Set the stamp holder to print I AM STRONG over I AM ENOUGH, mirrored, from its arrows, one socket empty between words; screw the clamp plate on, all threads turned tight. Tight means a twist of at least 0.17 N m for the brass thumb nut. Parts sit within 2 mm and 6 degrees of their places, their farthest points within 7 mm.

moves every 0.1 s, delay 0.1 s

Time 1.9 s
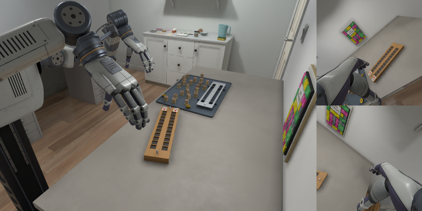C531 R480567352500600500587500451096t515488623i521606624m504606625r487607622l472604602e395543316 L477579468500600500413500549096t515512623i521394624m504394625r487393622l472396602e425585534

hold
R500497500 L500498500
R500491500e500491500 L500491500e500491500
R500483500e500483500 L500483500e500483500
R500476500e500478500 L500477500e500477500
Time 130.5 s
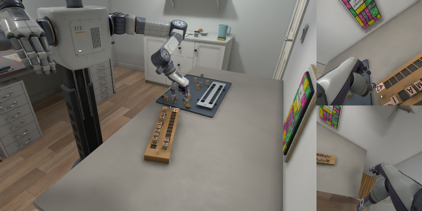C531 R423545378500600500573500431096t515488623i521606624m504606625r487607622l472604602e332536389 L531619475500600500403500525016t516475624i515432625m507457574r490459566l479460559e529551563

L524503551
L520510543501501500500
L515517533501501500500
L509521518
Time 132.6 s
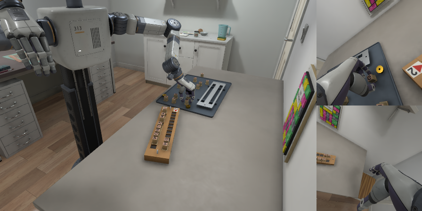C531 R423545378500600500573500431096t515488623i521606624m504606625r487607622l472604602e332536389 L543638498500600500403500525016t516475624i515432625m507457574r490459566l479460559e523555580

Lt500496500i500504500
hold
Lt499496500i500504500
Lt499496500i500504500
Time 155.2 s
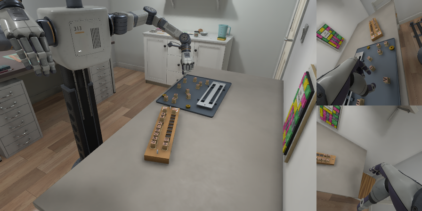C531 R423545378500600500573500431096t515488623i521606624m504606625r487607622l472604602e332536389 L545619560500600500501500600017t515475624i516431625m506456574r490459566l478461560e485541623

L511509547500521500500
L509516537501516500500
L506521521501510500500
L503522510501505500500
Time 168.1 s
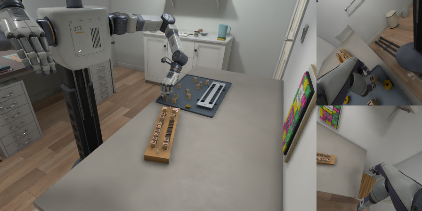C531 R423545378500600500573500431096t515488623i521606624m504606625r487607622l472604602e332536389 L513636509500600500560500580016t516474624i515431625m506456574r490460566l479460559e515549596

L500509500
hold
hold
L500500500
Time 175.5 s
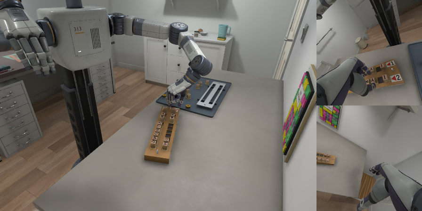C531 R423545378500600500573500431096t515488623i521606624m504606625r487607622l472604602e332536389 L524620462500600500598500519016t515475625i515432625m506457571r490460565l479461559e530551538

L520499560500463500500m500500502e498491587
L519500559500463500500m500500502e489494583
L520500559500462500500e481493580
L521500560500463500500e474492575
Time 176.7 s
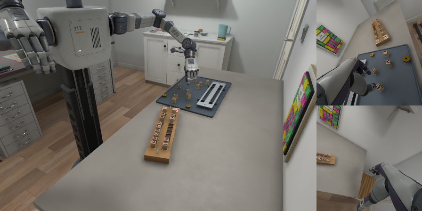C531 R423545378500600500573500431096t515488623i521606624m504606625r487607622l472604602e332536389 L548624532500600499486501599016t515475625i515432625m506457574r490460566l479461559e499543613

L503520506501496500500
L501513501
L500506500
hold
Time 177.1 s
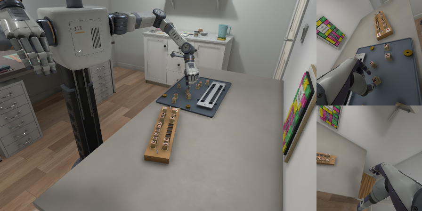C531 R423545378500600500573500431096t515488623i521606624m504606625r487607622l472604602e332536389 L549630533500600500483500598016t515475625i515432625m506457574r490460566l479461559e501543612

hold
L500500500
hold
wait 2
L499505500
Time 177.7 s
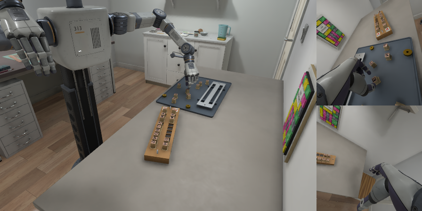C531 R423545378500600500573500431096t515488623i521606624m504606625r487607622l472604602e332536389 L548630533500600500483500599016t515475625i515432625m506457574r490460566l479461559e501543612

L499511500
L500514500500499500500
L500515499
L500513500
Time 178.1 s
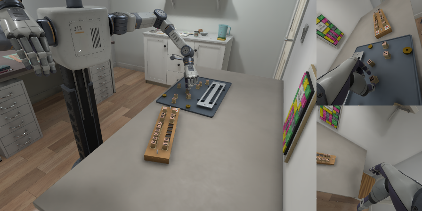C531 R423545378500600500573500431096t515488623i521606624m504606625r487607622l472604602e332536389 L548636533500600500482500598016t515475625i515432625m506457574r490460566l479461559e503544610

L500509500
L500505500
hold
hold
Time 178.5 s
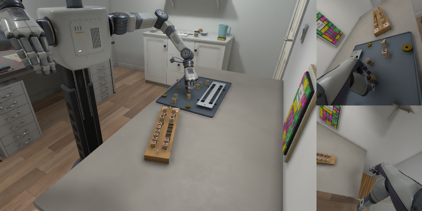C531 R423545378500600500573500431096t515488623i521606624m504606625r487607622l472604602e332536389 L548638533500600500482500598016t515475625i515432625m506457574r490460566l479461559e504544609

Lt500494500i500504500
hold
Lt500495500i500504500
Lt500495500i500505500
Lt500495500
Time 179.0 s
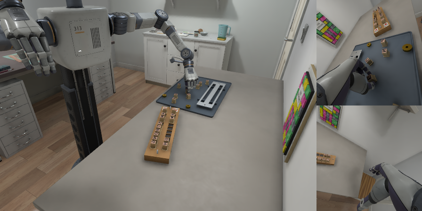C531 R423545378500600500573500431096t515488623i521606624m504606625r487607622l472604602e332536389 L548638533500600500482500598008t515469625i515436625m506457574r490460566l479461559e504544609

Lt500495500i501505500
Lt500495498i501506498
Lt501489496i502512496m500500497r500500497l500500498
L500499500t502483493i503517493l501500497
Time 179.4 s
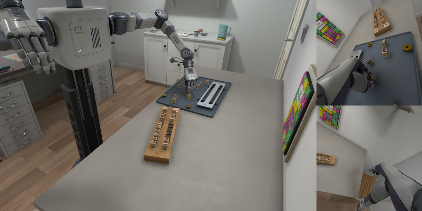C531 R423545378500600500573500431096t515488623i521606624m504606625r487607622l472604602e332536389 L548638533500600500482500598005t515467625i516438626m506457574r490460566l479461559e504544609

L500494500i502515494m500500497r500500497
L500488500t502483494i502516494m500500497r500500497l501499497
L499483500m500500497
L499481500m500500497r500500497l500500498
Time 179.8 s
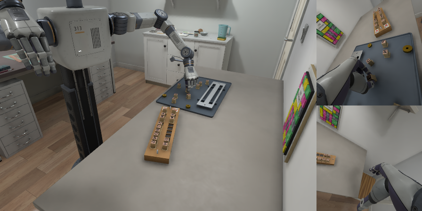C531 R423545378500600500573500431096t515488623i521606624m504606625r487607622l472604602e332536389 L548635533500600500482500598004t515466624i515439625m507456570r490460561l479460556e502543611

L500487500m500500497r500500497l500500498
L501495500
L501499500m500500497r499499498l500499498
hold
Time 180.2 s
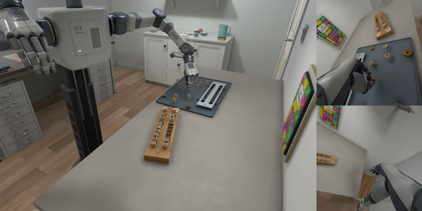C531 R423545378500600500573500431096t515488623i521606624m504606625r487607622l472604602e332536389 L548630533500600500482500598004t515466624i515439625m507456566r491460558l479460553e500543612

hold
Lm500499498r500499499l500499499
hold
hold
L500490499r500499499l500500499
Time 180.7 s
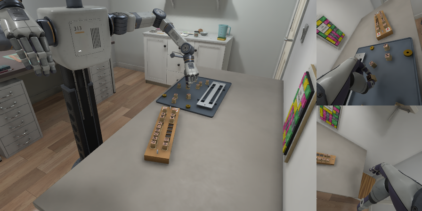C531 R423545378500600500573500431096t515488623i521606624m504606625r487607622l472604602e332536389 L548630533500600500482500598004t515466624i515439625m507455563r490458557l478458552e501543612

L499479497500501500500
L495473488500502500500
L491475475500503500500
L487482459500504500500
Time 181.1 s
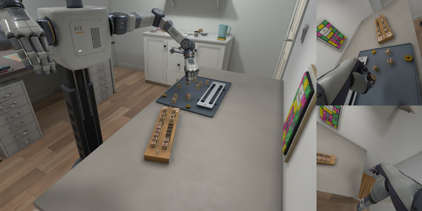C531 R423545378500600500573500431096t515488623i521606624m504606625r487607622l472604602e332536389 L546620528500600500484500599004t515466624i515439625m507455563r490458556l478458551e500542613

L484492448500505500500
L482498441500506500500
L481499439500507500500
L480499439500507500500e533506460
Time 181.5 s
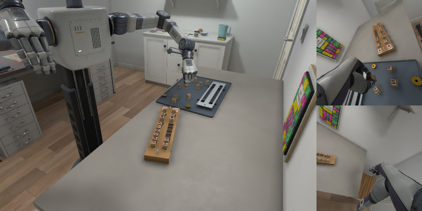C531 R423545378500600500573500431096t515488623i521606624m504606625r487607622l472604602e332536389 L539618504500600500493500600004t515466624i515439625m507455563r490458556l478458551e511546601

L480500440500507500500e531503456
L481499439499506500500e529504451
L480500439499506500500e526505447
L481500440500506500500
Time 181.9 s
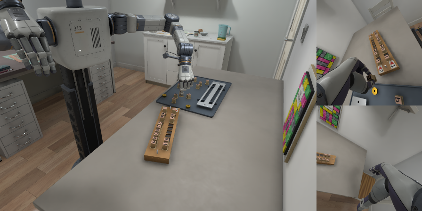C531 R423545378500600500573500431096t515488623i521606624m504606625r487607622l472604602e332536389 L530618478500600500503500600004t515466624i515439625m507455563r490458556l478458551e524547580

L480500439500507500500
L480500439500507500500
L480500440499506500500e509505442
L481502441499506500500e505502441
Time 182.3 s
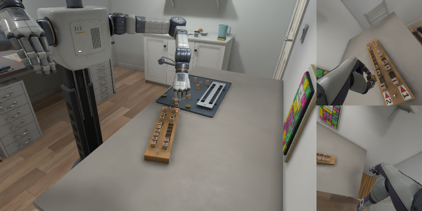C531 R423545378500600500573500431096t515488623i521606624m504606625r487607622l472604602e332536389 L522618452499600500513500599004t515466624i515439625m507455563r490458556l478458551e530550555

L483506446499506499500e501504446
L486513458500505499500
L491519471500503500500
L496524486
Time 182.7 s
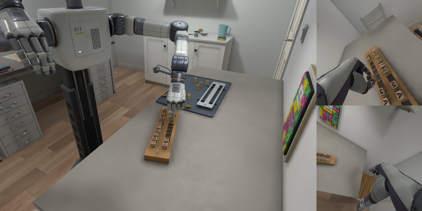C531 R423545378500600500573500431096t515488623i521606624m504606625r487607622l472604602e332537388 L516623433500600501520499598004t515466624i515439625m507455563r490458556l478458551e529553535

L499524496
L500518500
L500510500
L500504500
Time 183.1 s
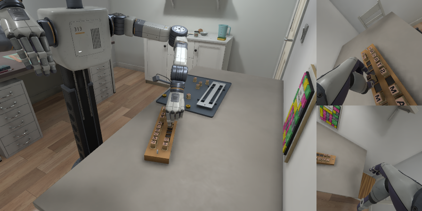C531 R423545378500600500573500431096t515488623i521606624m504606625r487607622l472604602e332537388 L515631432500600500520500598004t515466624i515439625m507455563r490458556l478458551e528558533

L500501500
hold
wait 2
L500501500500501500500
L500504500
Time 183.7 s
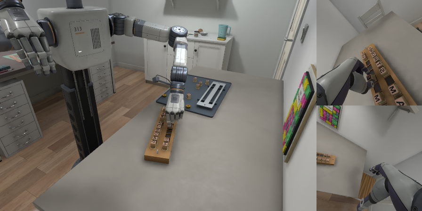C531 R423545378500600500573500431096t515488623i521606624m504606625r487607622l472604602e332537388 L515631432500600500520500598004t515466624i515439625m507455563r490458556l478458551e528558533

L500506500
L500506500
L499505500
hold
